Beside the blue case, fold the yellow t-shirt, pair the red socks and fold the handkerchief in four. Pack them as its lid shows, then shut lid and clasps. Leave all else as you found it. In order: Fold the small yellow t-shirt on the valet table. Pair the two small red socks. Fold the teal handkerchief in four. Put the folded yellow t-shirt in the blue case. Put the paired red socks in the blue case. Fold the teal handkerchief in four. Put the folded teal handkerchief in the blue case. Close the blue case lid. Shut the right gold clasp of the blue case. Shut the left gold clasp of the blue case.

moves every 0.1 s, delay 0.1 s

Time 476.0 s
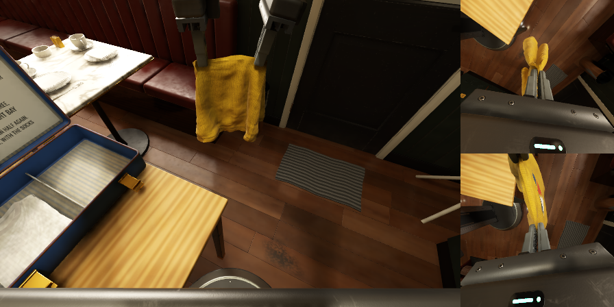C552 R516555360478598500500500600005e577486306 L486555360505600500501500600004e443485311 E500552

B503500583
B503500585
B503500588
B502500587
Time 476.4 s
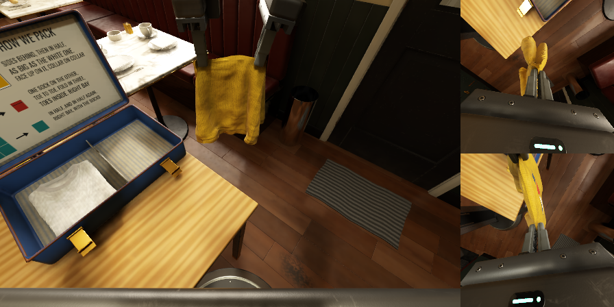C552 R516555360478598500500500600005e577486306 L486555360505600500501500600004e443485311 E500552

R499499499 L499499499 B502500588
B502500587
B503500587
B503500585
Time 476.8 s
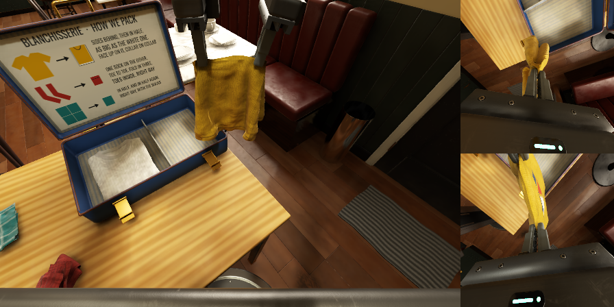C552 R516555360478598500500500600005e577486306 L486555360505600500501500600004e443485311 E500552

B503500581
B502500579
B502500576
B502500571
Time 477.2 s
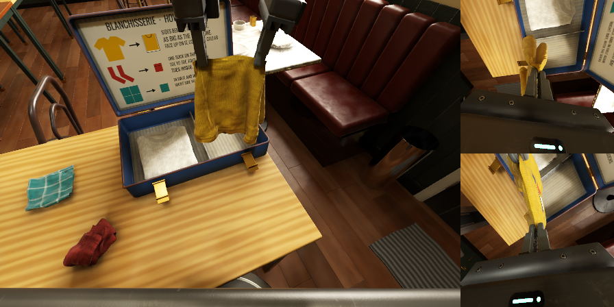C552 R516555359478598500500500600005e576486306 L486555360505600500501500600004e443485310 E500552

B502500566
R502500500 L501500500 B502500562
B502500556
B502500551
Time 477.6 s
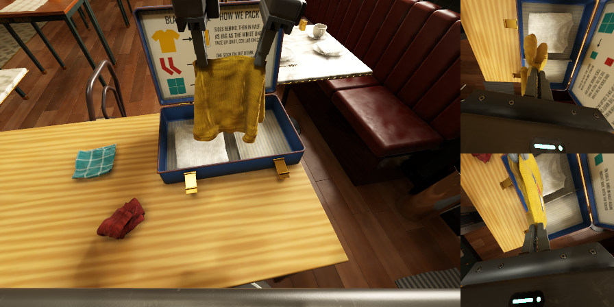C552 R516555360478598500500500600005e576486307 L486555360505600500501500600004e442485310 E500552

L501499499 B501500545
B501500539
B501500532
L502500500 B501500525
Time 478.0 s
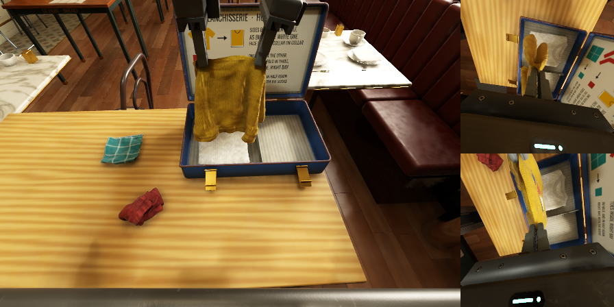C552 R516555360478598500500500600005e576486308 L486555360505600500501499600004e442485310 E500552

R502500500 B501500518
B501500511
hold
R501499499
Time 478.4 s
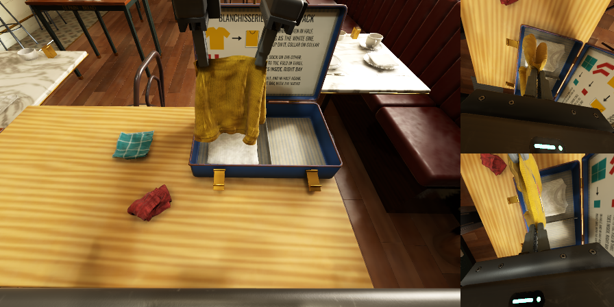C552 R516555360478598500500500600005e575486308 L486555360505600500501500600004e441485309 E500552

L501499499
hold
hold
hold
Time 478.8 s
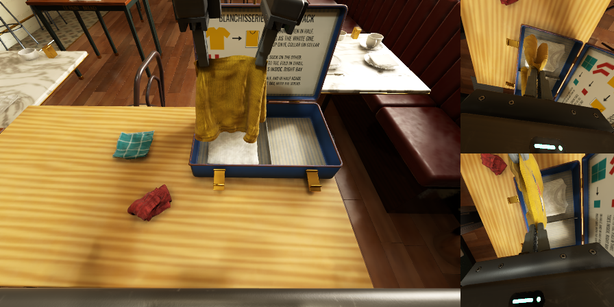C552 R516554359478598500500500600005e575486309 L487555360505600500501499600004e441485309 E500552

hold
hold
hold
hold
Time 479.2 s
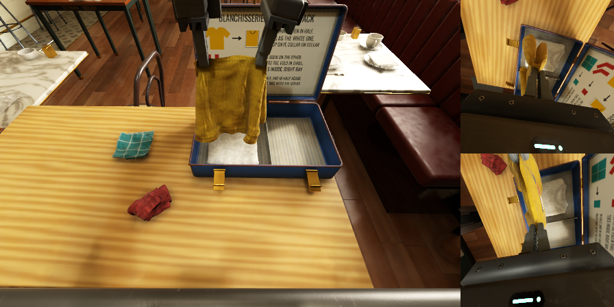C552 R516555359478598500500500600005e575486308 L487555360505600500501499600004e441485309 E500552

hold
hold
R501506517505501500500 L501505517504500500500
R502512534509501500500 L502511535509501500500
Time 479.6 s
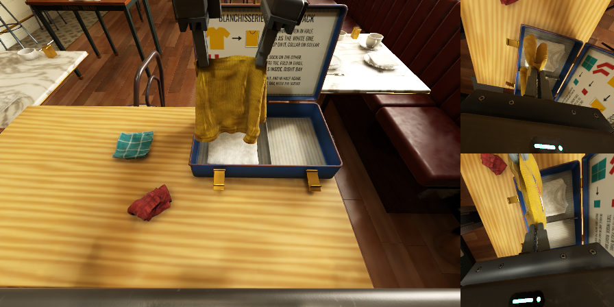C552 R516555360478598501500499600005e575486309 L487555360505600501501499600004e441485309 E500552

R503516543511501500500 L503516545511501500500
R503517543512501500500 L502517545512500500500
R502517542513501500500 L502517543513500500500
R501516541514501500500 L501516542514500500500
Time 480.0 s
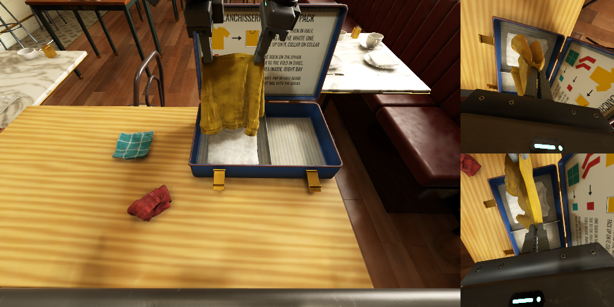C552 R518561377478596516502484599004e573490312 L488561377505599516502484599004e445490313 E500552

R501518542514500500500 L501518543514500499500
R501520544514500500500 L501520545514500499500
R501520540513500500500 L501521540513500500500
R500519533512500500500 L500520533512500500500e499515509
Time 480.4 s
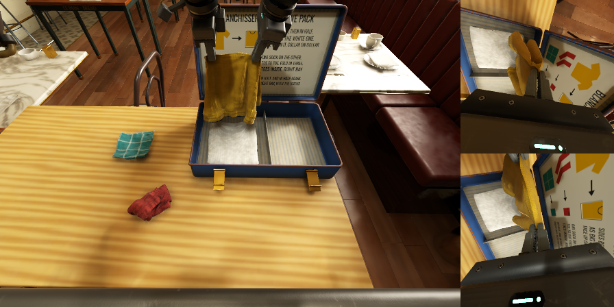C552 R518569395479592534502466594004e571497318 L488569395506594534502466594004e446499320 E500552

R500517523510500500500 L500517523510500499500
R500516516509500500500 L500515517509500499500
R500515512507500500500 L500515512507500500500e493515509
R500515509505500500500 L500516510505500500500
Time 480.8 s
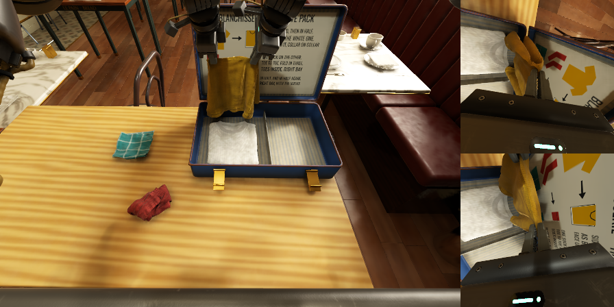C552 R518576404479586546502454589004e571504323 L489576405507589546502454589004e446504323 E500552

R500514505504500500500 L500514506504500500500
R500512499 L500512500503500500500
R500510490502500500500 L500510490502500500500
R500509483 L500509482
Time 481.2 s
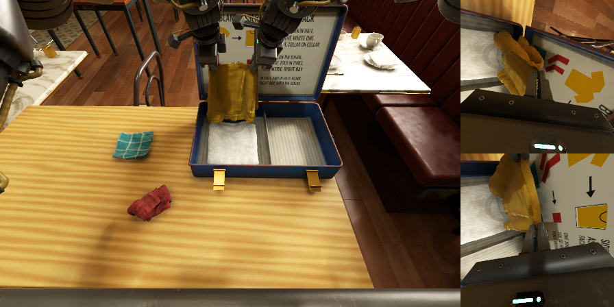C552 R518582405479584549502450586004e572507324 L489582406506586550502450586004e443509326 E500552

R500510477501500500500 L499510477501500500500
R500512474 L499512474
R500516472 L499516471
R499520469 L500520469
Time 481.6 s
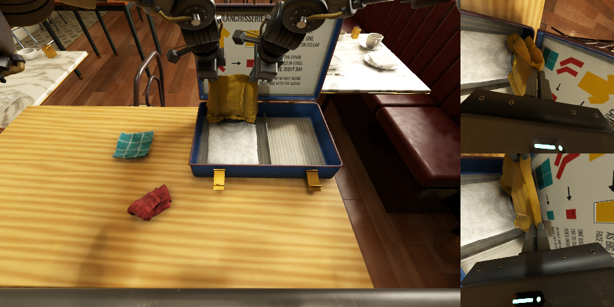C552 R518587396479584551502448586004e577506323 L488587397507585551502448586004e438508326 E500552

R499525467e508502500 L499525467e492502501
R499528465e506504501 L499529465e494503502
R499529465e504506503 L499529465
R500529467e502509504 L499529467
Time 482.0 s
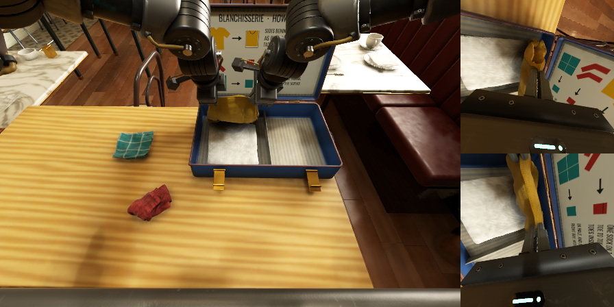C552 R518598382479584551502448586004e580508323 L488598383507585551502448586004e434509326 E500552

R500529469499500500500e500510505 L499528470499500500500
R500530470498500500500e498512506 L500529471498500500500
R499528472498500500500e499515507 L500528472497500500500
R499526474497500500500e503523509 L499527473497500500500
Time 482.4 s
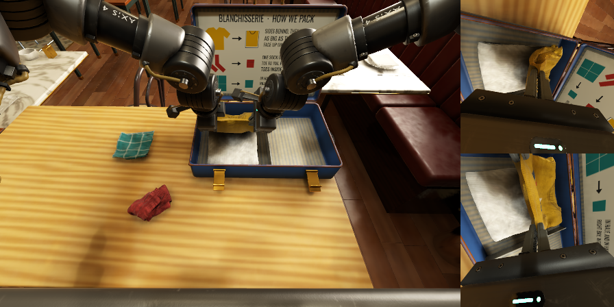C552 R518610369479584549502450586004e581512325 L488610370507586550502450586004e434513328 E500552

R499523476497500500500e503522508 L499524476497500500500
R500522478497500500500 L500521478497500500500
R500520480496500500500 L500520479496500501500
R500518481496500500500 L499517481496500501500
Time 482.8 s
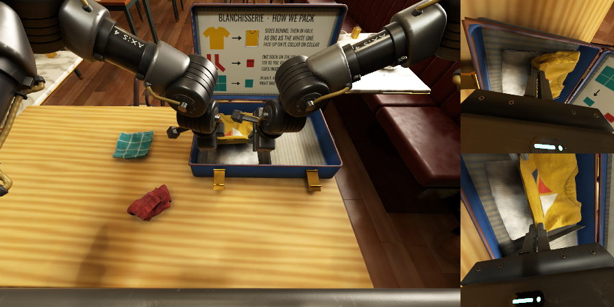C552 R517619359479586546502454589004e581520328 L487619360507588546502454589004e435518330 E500552

R500515484496500500500 L499515484495500500500
R500512486496500500500 L500512486495500500500
R500509489496500500500 L500509488496500500500
R500508490496500500500 L500508490496500500500
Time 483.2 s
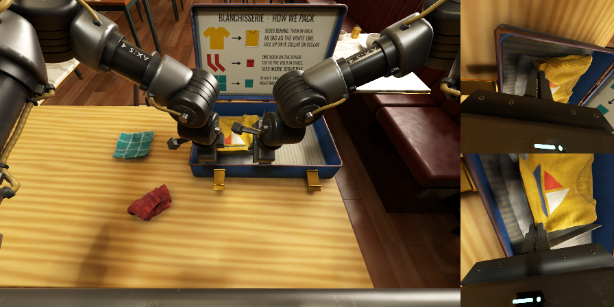C552 R517625353479589541502459591004e580524330 L487625354506591540503459591004e436522332 E500552

R500506492496500500500 L500507492496500500500
R499505493496500500500 L500505494496500500500
hold
hold
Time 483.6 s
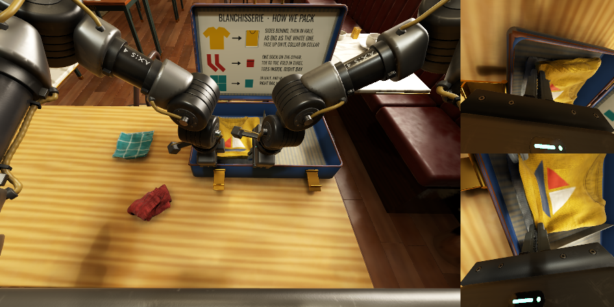C552 R517628350478591536503464593004e580525330 L487628351506593536502464593004e436524332 E500552

hold
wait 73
R501500499498500500510 L500500498499500500510
R501500498497500500500 L500500497498500500500
R500500497494500500500 L500500497495500500500
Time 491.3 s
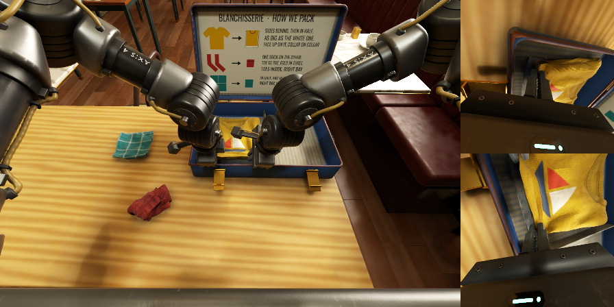C552 R517628350478591535502465593004e581526330 L487628351506593535503465593006e436524332 E500552

R500499496492500500500 L500500497492500500500
R500500496489500500500 L499500496489500500500e495497499
R500500495488500501500 L499500494488500500500e495500500
R500500494488500501500 L500500494488500500500e496501500
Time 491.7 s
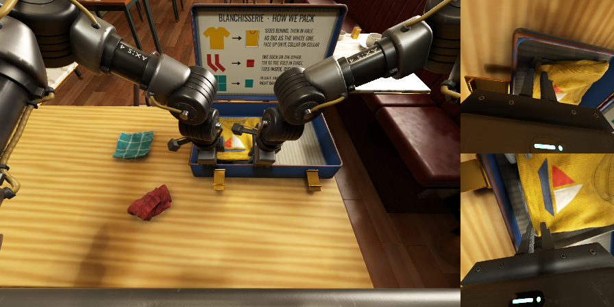C552 R517628349478594525502475597014e582525330 L487628349506597525503475597014e434523332 E500552

R500499494489500500504 L500499494488500500504e497501500
R499494496491500500500 L500493496491500500500e498497499
R499485499493500500512 L500485499494500500512
R501473503494500500500 L500473503494500500500
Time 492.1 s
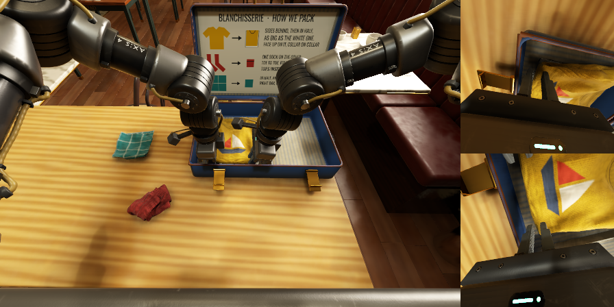C552 R517627346478597510503490599016e583525330 L487627347506599510503490599018e432523332 E500552

R502463507494500500504e503475491 L499463507493500500504
R504464508495500500500e503475490 L497464509495500500500
R506469509497500500504 L494470509497500500504
R507474510 L492475509
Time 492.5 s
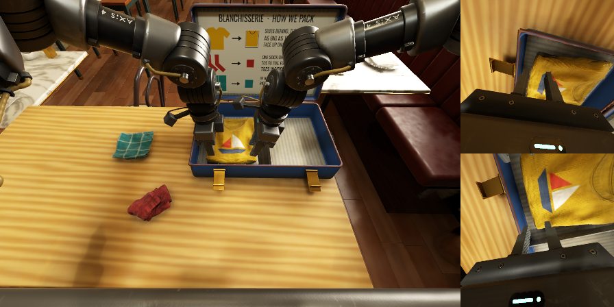C552 R518614349478597502503499600030e585517327 L486614350506600501503498600030e430516329 E500552

R508473511499500500506 L492473511499500501506
R511466513 L490465514
R512460514 L489460515
R509471510 L492471510e496482490
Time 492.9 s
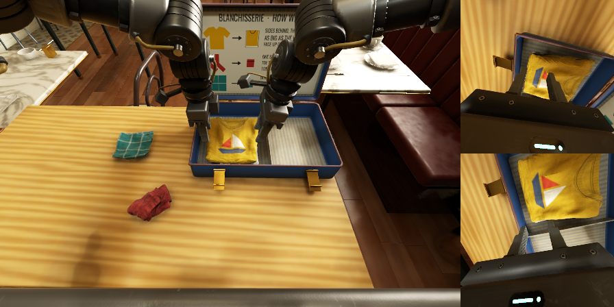C552 R521602353477597500503501600040e588510323 L483602354505600500503500600040e428509326 E500552

Le499491495
R500500501 L499500501500500500500
L500501501
R500500500
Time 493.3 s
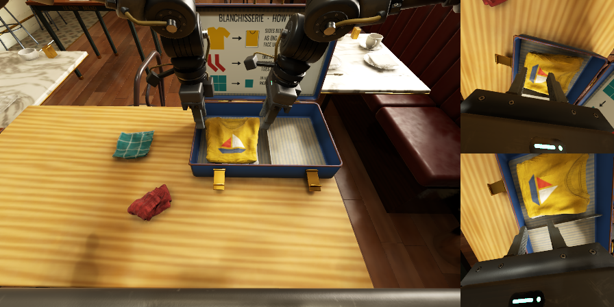C552 R524594356477597500503500600040e589506321 L481594357505600500503500600040e427504324 E500552

hold
R502501504500500497503 L499501505500500501503
R504504515500500493500 L496504515500500502500
R505506523500500489505 L494506523500500504507
